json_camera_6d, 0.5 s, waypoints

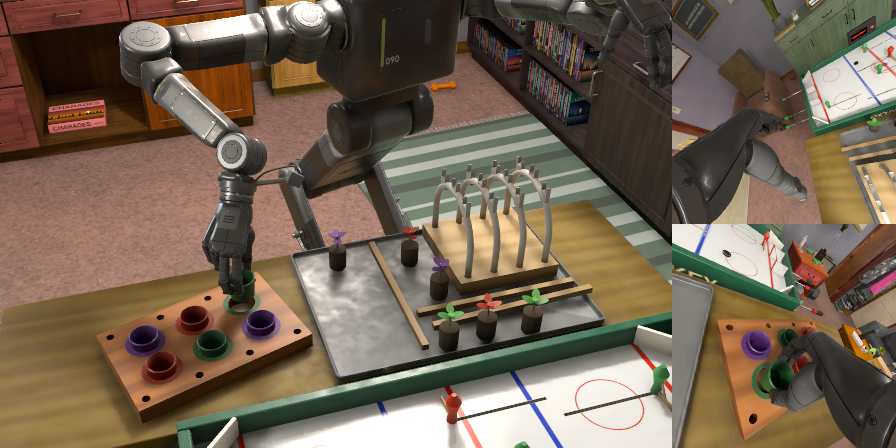R -171 97 1412, 3 81 58, -24 57 -79, 43, tips 15 17 124, 24 75 125, 6 75 125, -10 42 56, -22 42 51. L 485 -255 1296, 2 81 58, -50 -49 71, 96, tips 15 12 123, 21 -106 124, 4 -106 125, -13 -107 122, -28 -104 102. Base. Camera 979, -2 -82 -58
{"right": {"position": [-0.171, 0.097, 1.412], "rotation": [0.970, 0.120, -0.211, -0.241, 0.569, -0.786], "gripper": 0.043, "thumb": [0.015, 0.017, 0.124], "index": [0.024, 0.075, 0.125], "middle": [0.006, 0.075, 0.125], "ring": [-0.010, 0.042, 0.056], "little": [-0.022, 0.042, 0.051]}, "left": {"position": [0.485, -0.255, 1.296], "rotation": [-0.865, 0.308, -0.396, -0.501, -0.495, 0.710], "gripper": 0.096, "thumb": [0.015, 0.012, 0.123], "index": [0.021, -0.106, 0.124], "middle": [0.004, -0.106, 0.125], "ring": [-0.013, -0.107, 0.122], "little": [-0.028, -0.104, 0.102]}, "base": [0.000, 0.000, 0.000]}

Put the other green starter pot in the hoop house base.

{"right": {"position": [-0.173, 0.108, 1.418], "rotation": [0.969, 0.127, -0.212, -0.246, 0.566, -0.787], "gripper": 0.028, "thumb": [0.016, 0.028, 0.123], "index": [0.023, 0.067, 0.124], "middle": [0.006, 0.070, 0.124], "ring": [-0.011, 0.042, 0.057], "little": [-0.021, 0.042, 0.051]}, "left": {"position": [0.485, -0.255, 1.296], "rotation": [-0.865, 0.308, -0.396, -0.501, -0.495, 0.710], "gripper": 0.096, "thumb": [0.015, 0.012, 0.123], "index": [0.021, -0.106, 0.124], "middle": [0.004, -0.106, 0.125], "ring": [-0.013, -0.107, 0.122], "little": [-0.028, -0.104, 0.102]}, "base": [0.000, 0.000, 0.000]}
